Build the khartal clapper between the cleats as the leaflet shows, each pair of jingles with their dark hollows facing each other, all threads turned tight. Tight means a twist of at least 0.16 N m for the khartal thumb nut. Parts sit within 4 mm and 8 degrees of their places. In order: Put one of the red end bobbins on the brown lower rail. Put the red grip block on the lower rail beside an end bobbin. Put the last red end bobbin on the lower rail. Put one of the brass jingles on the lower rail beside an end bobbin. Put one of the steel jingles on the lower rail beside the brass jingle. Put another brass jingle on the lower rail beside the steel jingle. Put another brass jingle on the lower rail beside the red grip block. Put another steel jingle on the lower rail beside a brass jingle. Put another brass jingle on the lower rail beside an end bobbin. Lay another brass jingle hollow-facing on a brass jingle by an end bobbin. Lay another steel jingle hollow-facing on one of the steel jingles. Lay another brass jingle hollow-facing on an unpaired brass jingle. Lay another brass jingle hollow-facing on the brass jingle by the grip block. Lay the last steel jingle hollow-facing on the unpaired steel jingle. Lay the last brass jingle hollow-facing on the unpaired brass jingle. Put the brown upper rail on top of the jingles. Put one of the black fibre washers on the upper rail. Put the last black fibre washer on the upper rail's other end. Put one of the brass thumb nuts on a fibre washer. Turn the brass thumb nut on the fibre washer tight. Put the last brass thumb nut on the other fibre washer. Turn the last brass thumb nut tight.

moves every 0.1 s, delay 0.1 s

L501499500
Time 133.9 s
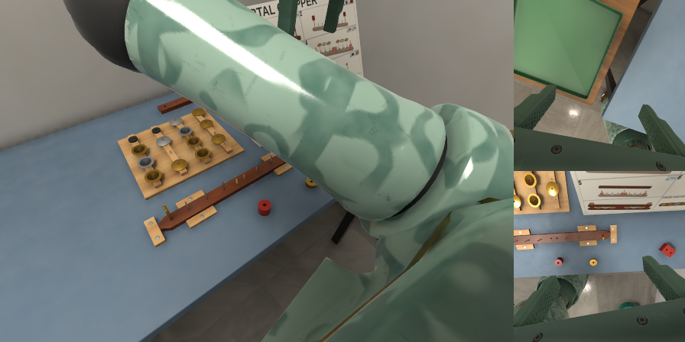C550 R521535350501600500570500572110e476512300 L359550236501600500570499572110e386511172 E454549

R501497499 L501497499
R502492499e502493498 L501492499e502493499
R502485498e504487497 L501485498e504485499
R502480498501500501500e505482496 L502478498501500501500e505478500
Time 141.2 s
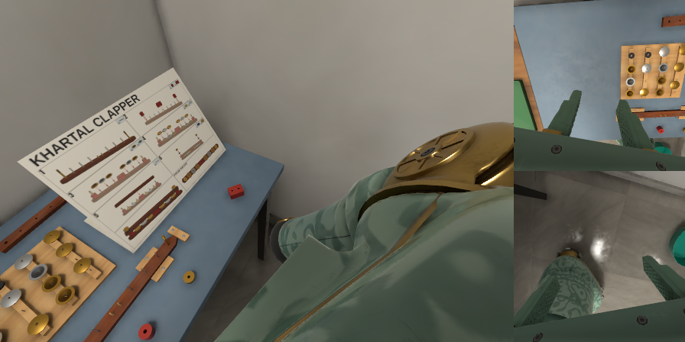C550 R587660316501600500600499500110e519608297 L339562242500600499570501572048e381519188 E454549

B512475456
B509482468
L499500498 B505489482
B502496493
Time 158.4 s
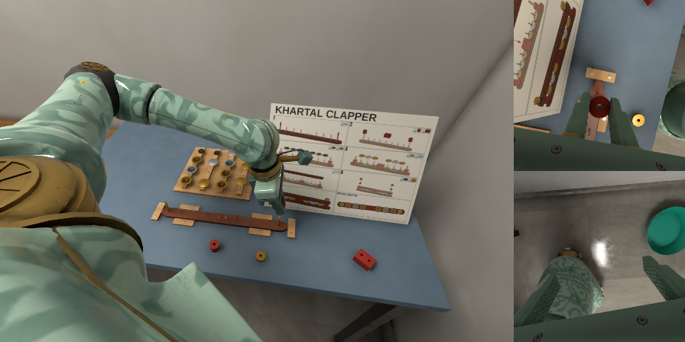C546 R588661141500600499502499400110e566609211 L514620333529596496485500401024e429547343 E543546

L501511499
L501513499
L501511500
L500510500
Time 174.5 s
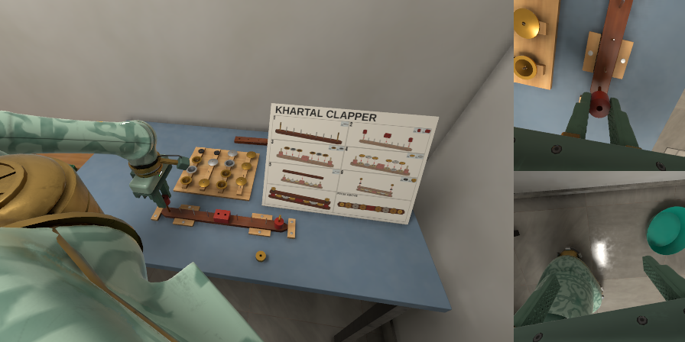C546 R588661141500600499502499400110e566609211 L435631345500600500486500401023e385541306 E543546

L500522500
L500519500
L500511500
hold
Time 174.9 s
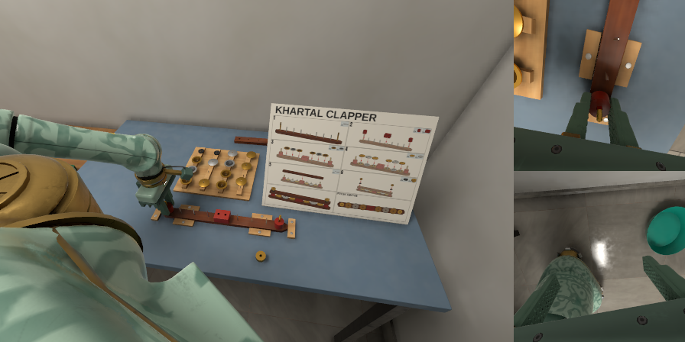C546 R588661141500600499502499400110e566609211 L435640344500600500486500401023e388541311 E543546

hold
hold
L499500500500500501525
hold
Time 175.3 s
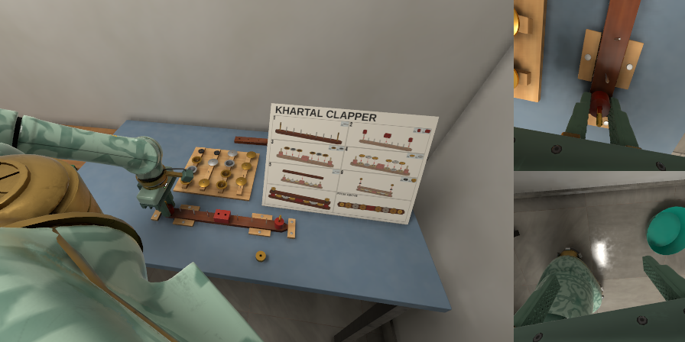C546 R588661141500600499502499400110e566609211 L435640344500600500486500401044e388541311 E543546

hold
hold
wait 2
L500486499
L501473500
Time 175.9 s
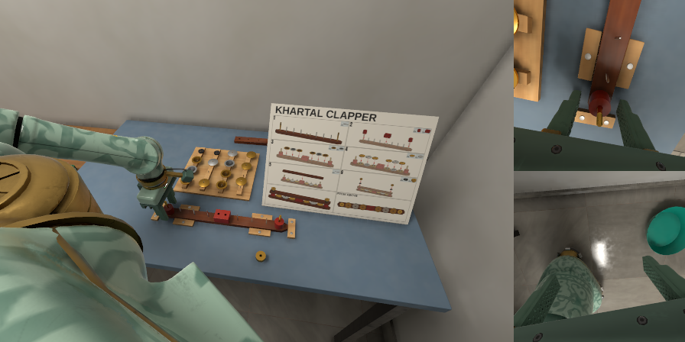C546 R588661141500600499502499400110e566609211 L435638344500600500486500401048e387541309 E543546

L503467501500498500500
L506467504500495499500
L513478509500489499500
L519491513500484500500
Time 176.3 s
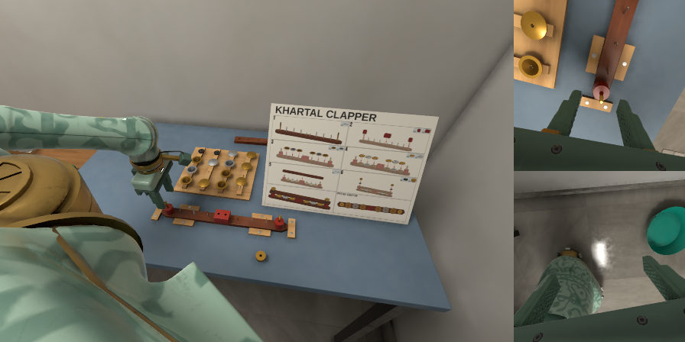C546 R588661142500600499502499400110e566609212 L438626347500600501494501400048e386539307 E543546

L521497515499482500500
L521498515500482500500
L520498514500482500500
L520499514500482500500
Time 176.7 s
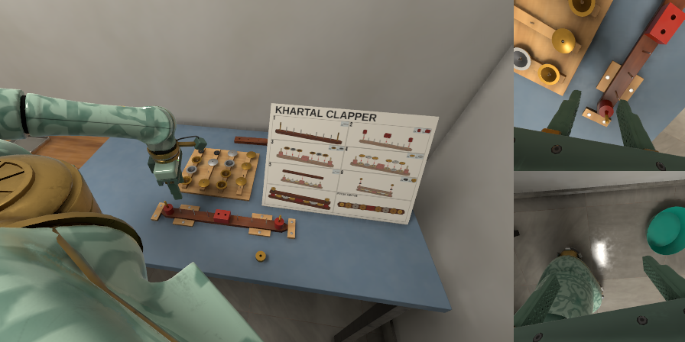C546 R588661141500600499502499400110e566609211 L446625353500600500521500402048e392540316 E543546

L520500514500482499500
L520501514500482499500
L520503514501482500500
L520505513501482500500
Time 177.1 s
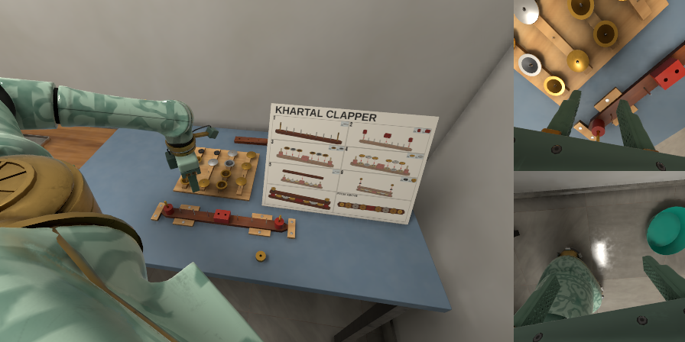C546 R588661141500600499502499400110e566609211 L455626359500600500547500412048e399541325 E543546

L520506513500482499500
L520506514500482499500
L520506514500483500500
L520508513501483500500
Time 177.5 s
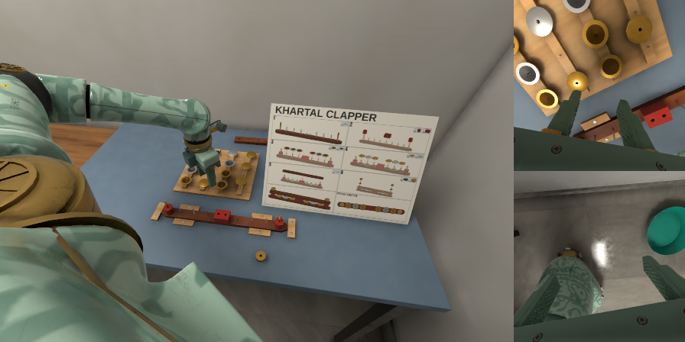C546 R588661141500600499502499400110e566609211 L464629365500600499569500428048e408543332 E543546

L517513511501485500500e522502515
L513516508500489500500
L507510505500494499500
hold
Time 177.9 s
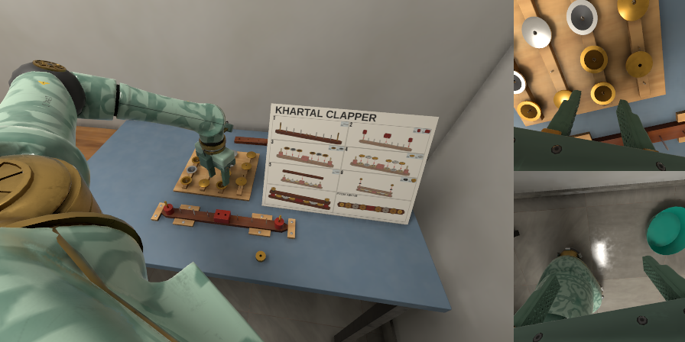C546 R588661141500600499502499400110e566609211 L470634369500600499581500441048e415544337 E543546

L499500500501500500500
hold
hold
L502505498
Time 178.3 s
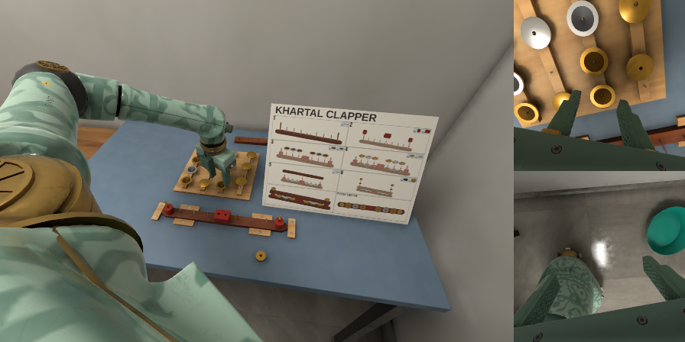C546 R588661141500600499502499400110e566609211 L470635369500600500581500441048e415544337 E543546

L503511497
L503513498
L501512499
L500507499
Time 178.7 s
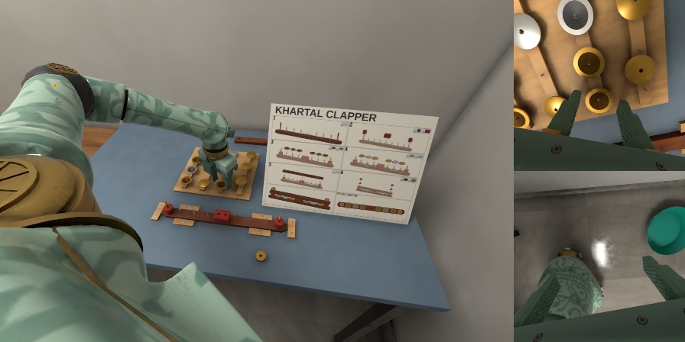C546 R588661141500600499502499400110e566609211 L471640368500600500581500441048e418546338 E543546

hold
hold
L500499500500500500460
L500499500500500500460
L500500500500500500463
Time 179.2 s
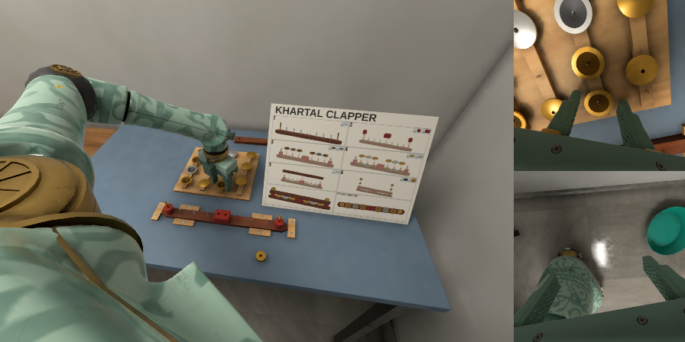C546 R588661141500600499502499400110e566609211 L471640368500600500581500441033e418546338 E543546

hold
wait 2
L500487500
L501475499500501500500
L506472493500506500500
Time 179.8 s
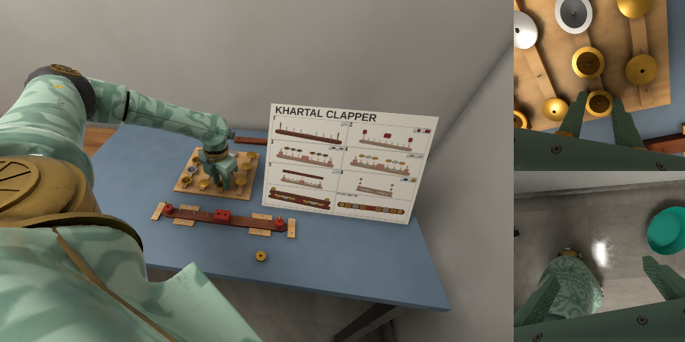C546 R588661141500600499502499400110e566609211 L471637368500600500581500441033e416545337 E543546

L512477488500511500500
L517485484500514500500
L519492481499517500500
L520495481499518500500
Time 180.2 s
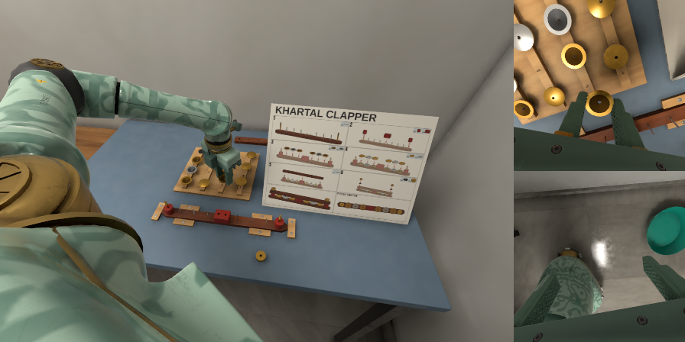C546 R588661141500600499502499400110e566609211 L476628362500600501569500428033e416543337 E543546

L520494481500518500500
L519495480500517500500
L519495480500517501500
L519497480500518501500
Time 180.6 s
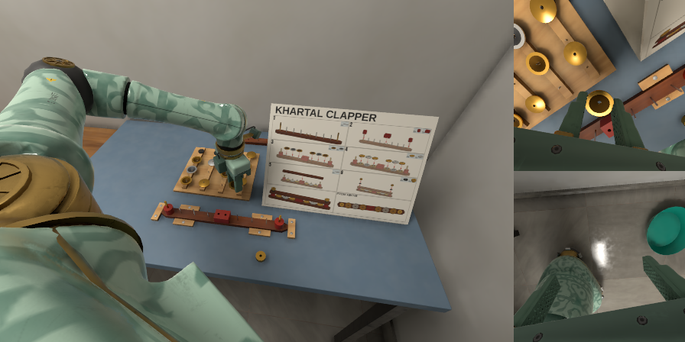C546 R588661141500600499502499400110e566609211 L485626354500600500547500412033e420544340 E543546

L519498481500518500500e515498507
L519499480499517499500
L520499480500517500500
L520501480500518500500
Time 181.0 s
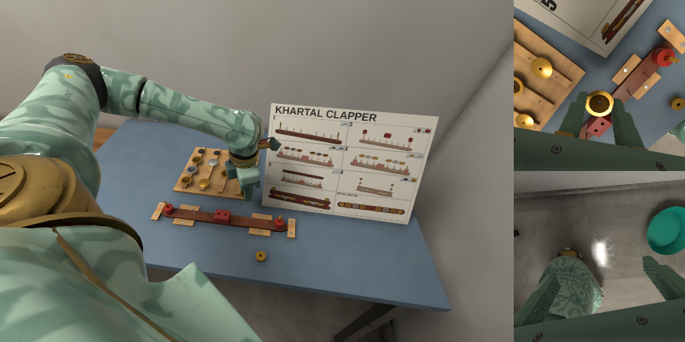C546 R588661141500600499502499400110e566609211 L493625345500600500522500403033e427543343 E543546

L520501481500517500500
L520502481500517500500
L519504482500517500500
L515512487500513500500
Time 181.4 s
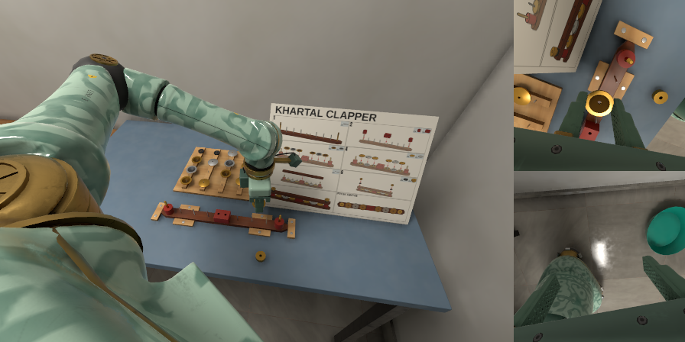C546 R588661141500600499502499400110e566609211 L502626337500600500496500400033e436545345 E543546

L510518492500508500500
L504514496500504499500
hold
hold
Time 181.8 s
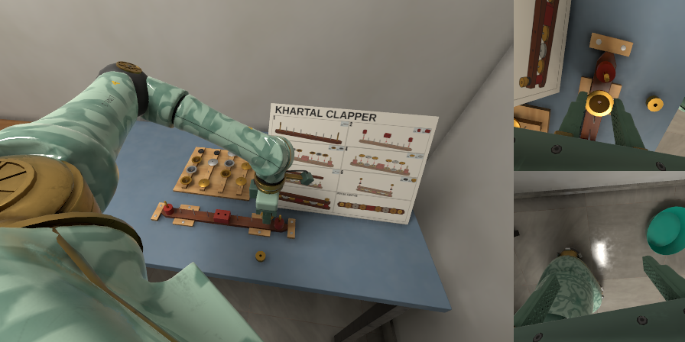C546 R588661141500600499502499400110e566609211 L505632334500600500485500401033e440548346 E543546

L500499500
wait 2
L499500499
L498501499500500501500
L498505499
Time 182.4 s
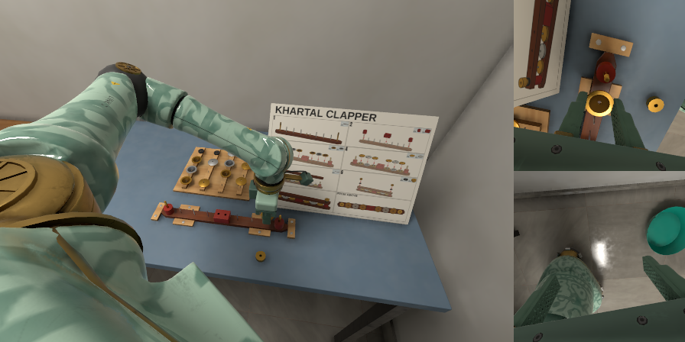C546 R588661141500600499502499400110e566609211 L505632334500600500485500401033e440548346 E543546

L499508500
L500510500
L500512500
L500516499
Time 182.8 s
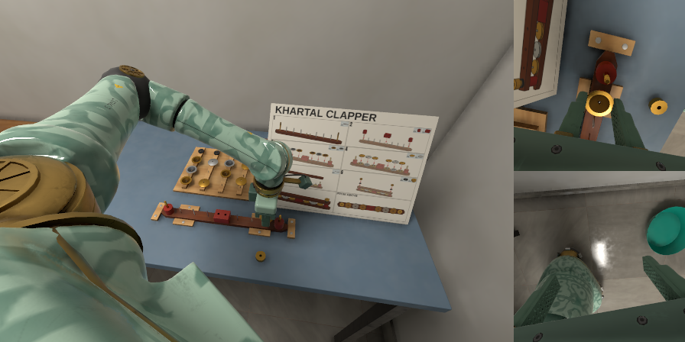C546 R588661141500600499502499400110e566609211 L505636334499600500485500401033e441550346 E543546

L500517500
L500511500
hold
hold
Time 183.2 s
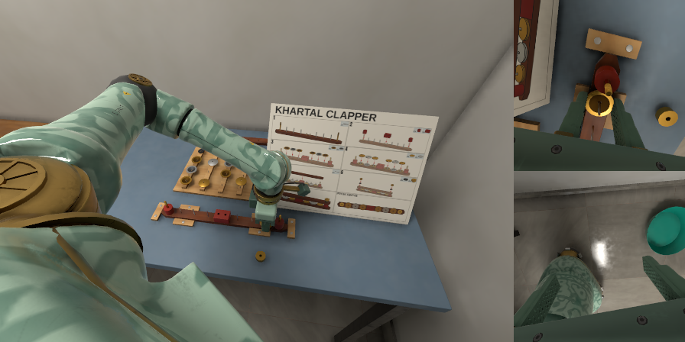C546 R588661141500600499502499400110e566609211 L505642334499600500485500401033e442553345 E543546

hold
L499500500500500500515
hold
hold
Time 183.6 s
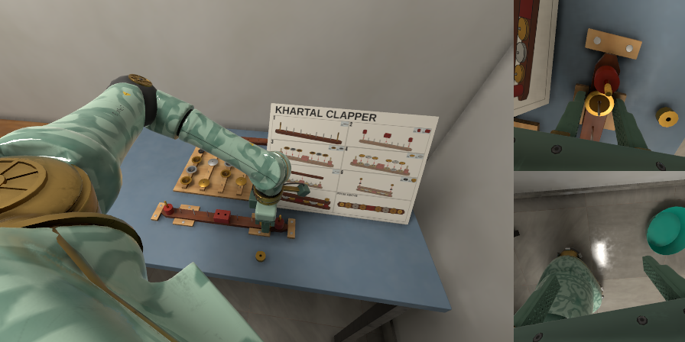C546 R588661141500600499502499400110e566609211 L505642334500600500485500401048e442553345 E543546

L500499500
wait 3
L500486500
L500472500
L498465501500499500500e491480501
